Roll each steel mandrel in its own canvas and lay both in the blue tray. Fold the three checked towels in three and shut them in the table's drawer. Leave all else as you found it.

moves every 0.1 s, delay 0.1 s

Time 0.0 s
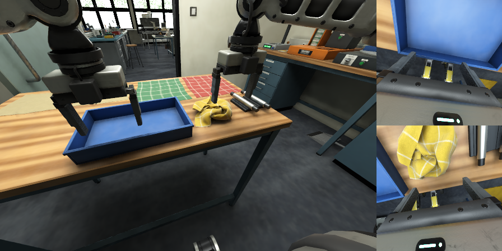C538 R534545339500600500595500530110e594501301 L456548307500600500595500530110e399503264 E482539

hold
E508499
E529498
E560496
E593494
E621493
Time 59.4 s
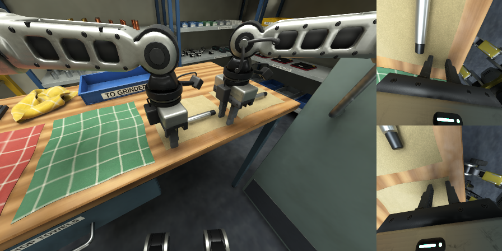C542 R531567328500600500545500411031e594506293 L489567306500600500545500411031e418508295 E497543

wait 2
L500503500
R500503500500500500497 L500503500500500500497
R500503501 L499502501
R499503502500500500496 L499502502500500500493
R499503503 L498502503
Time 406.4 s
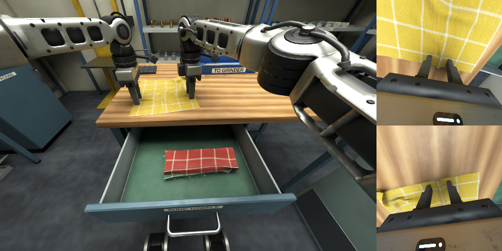C542 R502565366500600500522500403034e543516306 L452565355500600500514500401036e414510294 E497543

hold
R500504501
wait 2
R500503501500500500503
hold
L499505500
R500504500500500500497
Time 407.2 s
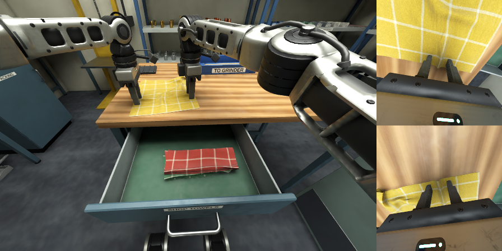C542 R502565366500600500522500403037e543516306 L452565355500600500514500401036e414510294 E497543

L499504501
R500503501
R500503501499500500496 L500504500500500500494
hold
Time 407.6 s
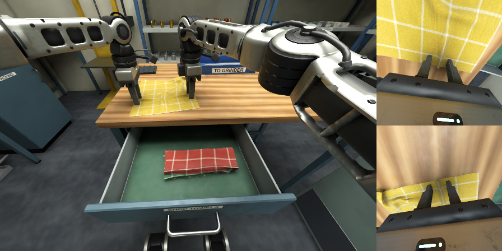C542 R502565366500600500522500403034e544516306 L452565355500600500514500401036e414510294 E497543

R500504501
hold
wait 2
R500504501500500500494 L499505501499500500494
hold
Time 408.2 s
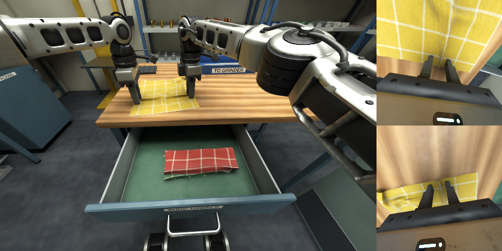C542 R502565366500600500522500403030e543517306 L452565355500600500514500401030e414510294 E497543

L500504501
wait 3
R500503500
hold
R500504501
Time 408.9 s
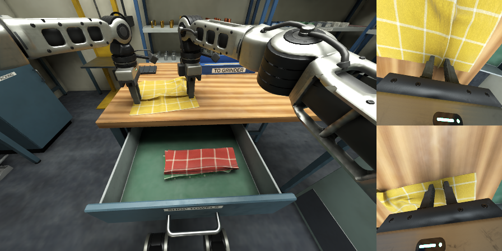C542 R503565366500600500522500402024e543516306 L452565355500600500514500401024e414510294 E497543

hold
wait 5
R500503500
hold
R500504501
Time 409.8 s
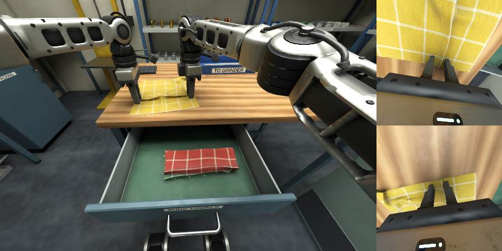C542 R503565366500600500522500402024e543516306 L452565355500600500514500401024e414510294 E497543

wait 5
R500503501
hold
hold
R500504500
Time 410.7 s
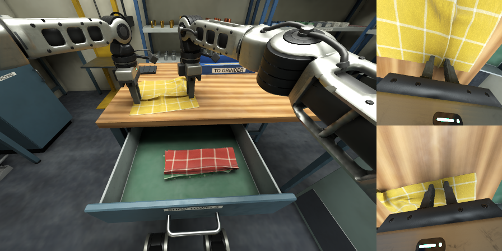C542 R503565366500600500522500402024e543517306 L452565355500600500514500401024e414510294 E497543

hold
hold
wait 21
R500504501500500500494 L500503501500500500494
hold
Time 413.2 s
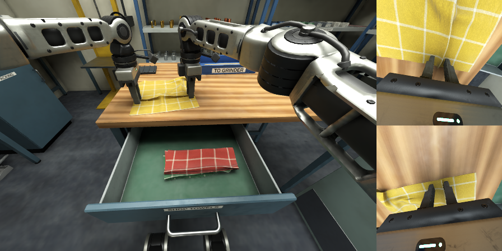C542 R503565366500600500522500403024e544516307 L452565355500600500514500401024e414510294 E497543

L500504501
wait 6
L500505500
hold
L500504500
hold
hold
hold
R500503501
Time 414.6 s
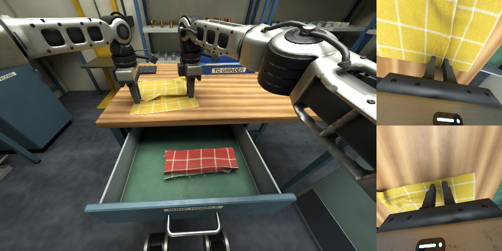C542 R502565366500600500522500402018e544516307 L452565355500600500514500401018e414510294 E497543

hold
R500504501
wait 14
R500503501
hold
R500504501
hold
hold
hold
hold
hold
hold
hold
hold
hold
hold
hold
hold
R500503501
hold
R500504501
R500504501500500500494 L500504500500500500494
hold
hold
hold
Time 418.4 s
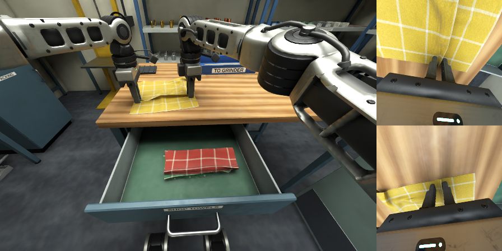C542 R502565366500600500522500402018e544516307 L452565355500600501514501401013e414510294 E497543

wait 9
R500503501 L500505501
hold
R500504501 L499504501
hold
hold
hold
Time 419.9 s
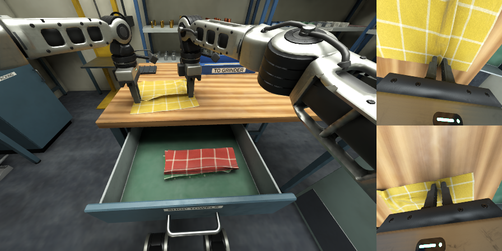C542 R502565366500600501522501403012e543516307 L452565355500600500514500401013e414510294 E497543

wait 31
R500504500499500500496 L500504501500500500496
hold
L500504500499500500497
hold
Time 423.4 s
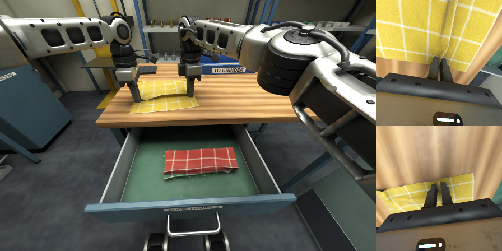C542 R503565366500600500522500402012e543517306 L452565355500600501514500401007e414510294 E497543

L500504500500500500505
hold
R500504501500500500495 L499503500500500500495
hold
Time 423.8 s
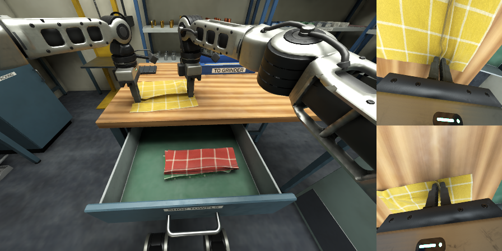C542 R502565366500600500522500402008e543516306 L452565355500600501514501401006e414510294 E497543

L500504500
hold
hold
R500503500
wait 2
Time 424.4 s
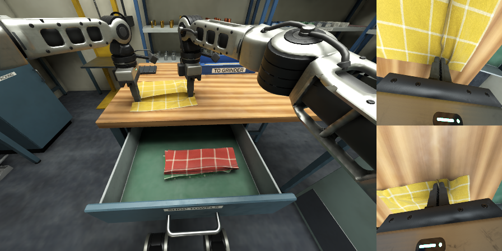C542 R502565366500600500522500402003e544516306 L452565355500600501514501401003e414510294 E497543

R501500500 L500501500499501500500
R501496499 L500497499
R501490498 L500490498
R500484497 L500483497499500501500
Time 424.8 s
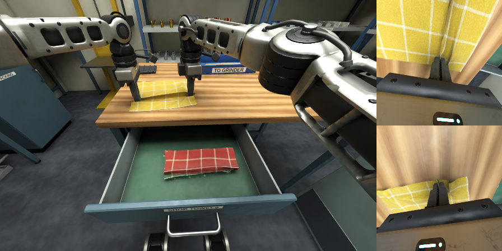C542 R503565365500600500522500402002e544516306 L452565355500600500513500401003e414510293 E497543

R501479495 L500478496
R501474493 L500473494500501500500
R502467489500501500500 L501467491
R502463486499502499500 L502463489e501481493
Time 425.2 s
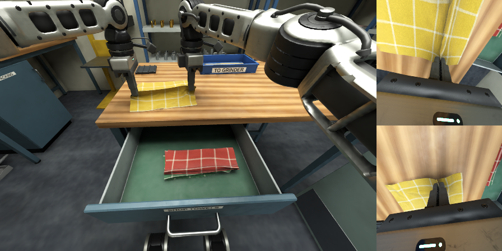C542 R503556363500600500522500402002e545511305 L452556353500600499513499401003e414507292 E497543

R503462485499502500500 L502463487e502480493
R503463483500502500500 L502463486500501500500e501482492
R505464480500502500500 L503464484500502500500e500484491
R506465478500502500500 L505464481e500484491
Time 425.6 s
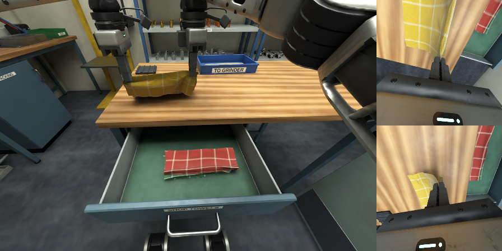C542 R504538355500600500519500402002e550500302 L453538347500600500511500401003e414497288 E497543

R508466475500503500500 L507466479499501501500e501484491
R510467472 L509468477499502500500e501484490
R512473470500502500500e524478487 L511474475
R513480469499503500500e526479485 L512480473500501500500
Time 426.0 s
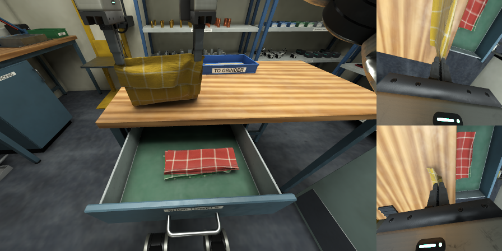C542 R507525346500600500516500401002e557494299 L456525339500600499509499400003e414492284 E497543

R515488468499503500500e529480483 L514488472500502500500
R518494467499503500500e532484482 L517493470
R521497465500503500500 L520496468499502500500
R522497465500502500500 L522497468
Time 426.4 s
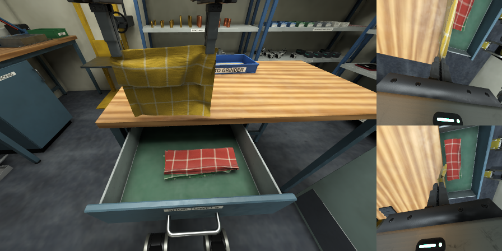C542 R515518330500600500511500401002e574484290 L463518325500600500507500400003e412487279 E497543

R523497466499502500500 L522499469500502500500
R522499468499502500500 L522499470
R522503469 L521503472499501500500e504492495
R522507471500501499500 L521507474499501500500
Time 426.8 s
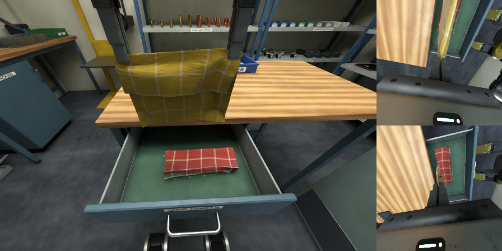C542 R523518317500600500509500400002e584484285 L471518313500600500505500400003e413485278 E497543

R521511473 L521512475
R520515476499501500500e526507485 L519516476500501500500
R517517480 L516517480
R513517484 L512517485
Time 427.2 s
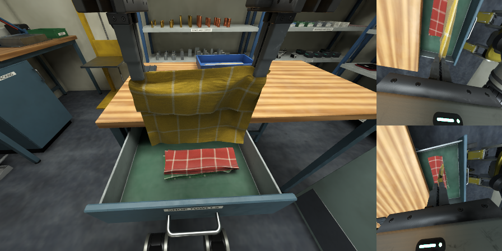C542 R533522305500600500508500400002e597487278 L480522302499600500504500400003e415483277 E497543

R509516489 L508516490499501499500
R505515493 L505515493
R504515495 L503514495
R504514496 L503514495e501500501
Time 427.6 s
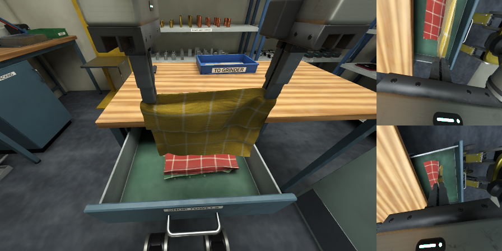C542 R537529300500600499507499400002e603490276 L484529297500600499503499400003e415484278 E497543

R503513496 L503514496
R502512496 L502512497
R501509498 L501509498
R501505500500501500500 L500506499
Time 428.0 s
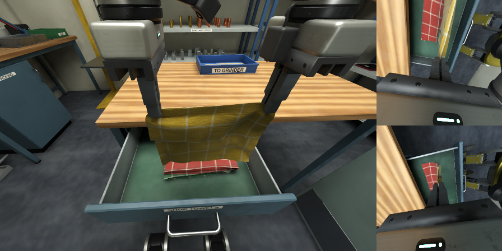C542 R538535298500600499507499400002e605493275 L485535295500600499503499400003e415485279 E497543

R501503500 L500503499
hold
hold
R500499500
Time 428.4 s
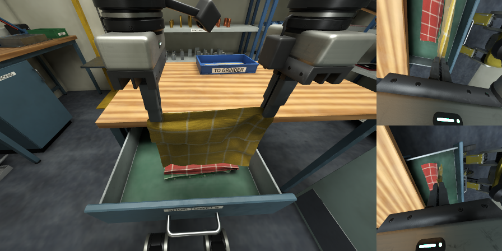C542 R538537298500600499507499400002e606494275 L486537295500600499503499400003e415485280 E497543

hold
hold
hold
hold
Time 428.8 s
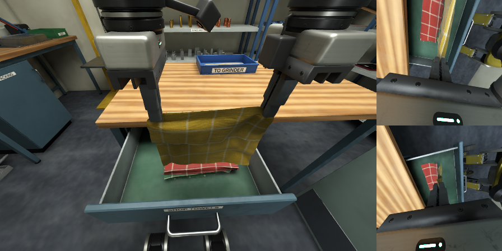C542 R538537298500600499507499400002e606494275 L486537295500600499503499400003e415485280 E497543

hold
hold
hold
hold
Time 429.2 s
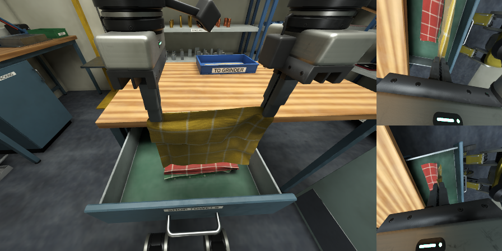C542 R538537298500600499507499400002e606494275 L486537295500600499503499400003e415485280 E497543

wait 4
R500504499 L500504500
R500508499 L500508499
R500513499 L500514498
R500516498 L499517498
R501517498 L499518498
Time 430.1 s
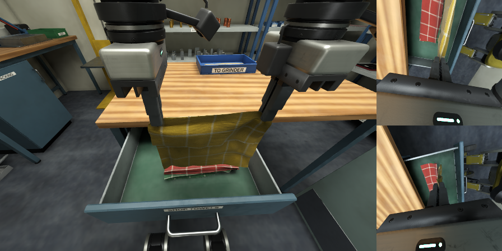C542 R538541298500600499507499400002e606496276 L486541294500600499503499400003e415487281 E497543

R501516498e502503500 L500518499e500502502
R500514500 L500516500e501501502
R500511501 L499513501e501503503
R500510502 L499511502e500506504
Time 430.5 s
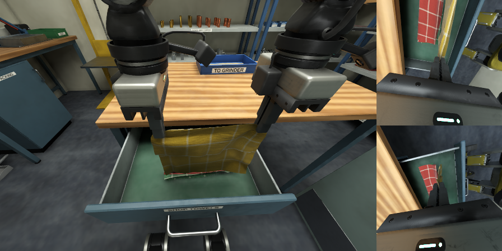C542 R538547297500600499507499400002e607497276 L486548294500600499503499400003e415488282 E497543

R500510503 L500511503e501505504
R500511506 L500512505
R500512508 L499513508
R500513511 L499513511
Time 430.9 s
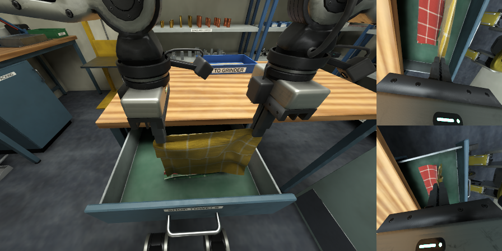C542 R538552299500600499507499400002e607499278 L485554296500600499503499400003e415491284 E497543

R500513514 L499513513
R500514515 L499513515
R499514515 L499513515
R499514514 L499513514
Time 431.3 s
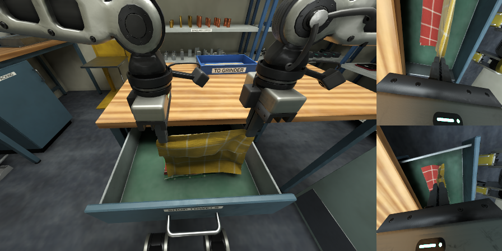C542 R538557304500600499507499400002e606501280 L485559301500600499503499400003e415494286 E497543

R500514513 L499514514
R500514513 L499514513
R499514514 L499514513
R499514514 L499513513e504505504
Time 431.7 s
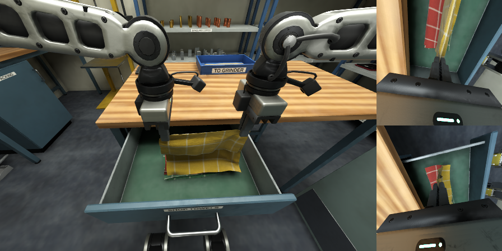C542 R538564311500600499507499400002e604504285 L485565307500600499503499400003e416499290 E497543

R500513514e495502505 L499513514
R500513514 L499512514
R499512515 L499512514
R499512515 L499512515
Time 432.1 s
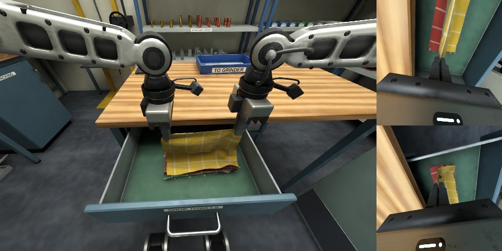C542 R537570317500600499507499400002e602506287 L485570313500600499503499400003e418501292 E497543

R500511514 L499511515
R500509511 L500509512
R500506508 L500506508
R500503504
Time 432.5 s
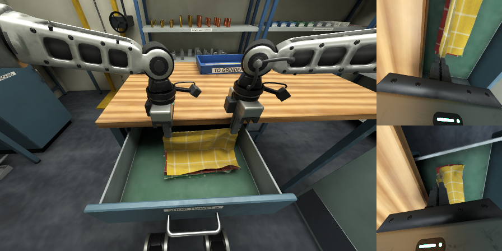C542 R537574322500600499507499400002e600508290 L484575319500600499503499400003e419504293 E497543

R500501501
L500500500
hold
hold
R500501497 L500501497
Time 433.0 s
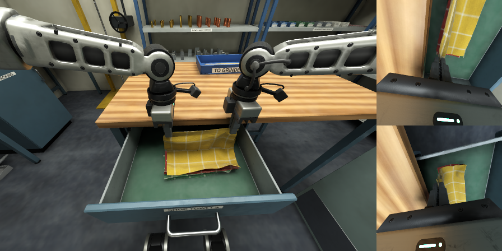C542 R537575323500600499507499400002e600508290 L484575320500600499503499400003e419504294 E497543

R501503494501500500500 L500503494501500501500
R501504491 L500504491
R501505489502500500500 L500505489502501500500
R501507489503500500500 L500507489502500500500
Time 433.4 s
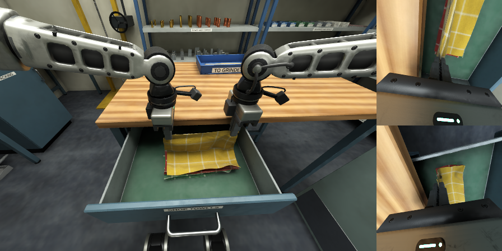C542 R537576320500600500507500400002e601508289 L485576317499600500503500400003e419504293 E497543

R501507490503500500500 L500507489503500500500e499496498
R500508491504500500500 L500508490504500500500e500495498
R500509491505500500500 L500509490505500500500
R501510490505500500500 L500510491505500501500
